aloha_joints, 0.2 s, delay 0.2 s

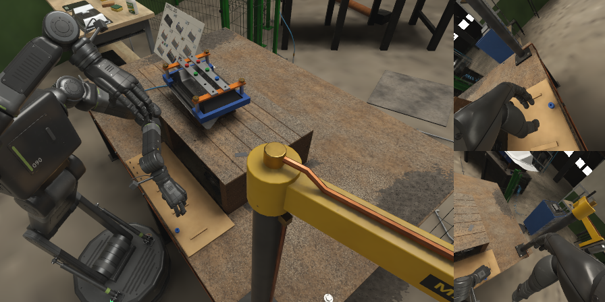R joints 130 2 -80 72 -90 101 -111, 432 70 638, 0 0 -100, 100 0 0, 96, tips 15 -12 123, 21 106 124, 4 106 125, -13 107 122, -28 104 102. L joints 36 38 -61 109 27 -64 38, 434 100 105, 0 0 -100, -91 42 0, 31, tips 16 -23 125, 24 -69 125, 6 -70 125, -10 -40 66, -21 -39 60. Torso joints 381. Base. Camera 885 -399 1090, -27 63 -73, 94 33 -5
[0.628, 0.657, -1.064, 1.910, 0.475, -1.117, 0.671, 0.32, 0.016, -0.023, 0.125, 0.024, -0.069, 0.125, 0.006, -0.070, 0.125, -0.010, -0.040, 0.066, -0.021, -0.039, 0.060, 2.266, 0.043, -1.398, 1.253, -1.577, 1.755, -1.930, 1.00, 0.015, -0.012, 0.123, 0.021, 0.106, 0.124, 0.004, 0.106, 0.125, -0.013, 0.107, 0.122, -0.028, 0.104, 0.102, 0.381, 0.000, 0.000, 0.000]

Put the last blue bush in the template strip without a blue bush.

[0.585, 0.496, -1.122, 1.700, 0.312, -1.041, 0.743, 0.32, 0.015, -0.023, 0.125, 0.024, -0.069, 0.125, 0.006, -0.070, 0.125, -0.010, -0.040, 0.066, -0.022, -0.039, 0.059, 2.266, 0.041, -1.398, 1.251, -1.577, 1.755, -1.929, 1.00, 0.015, -0.012, 0.123, 0.021, 0.106, 0.124, 0.004, 0.106, 0.125, -0.013, 0.107, 0.122, -0.028, 0.104, 0.102, 0.381, 0.000, 0.000, 0.000]
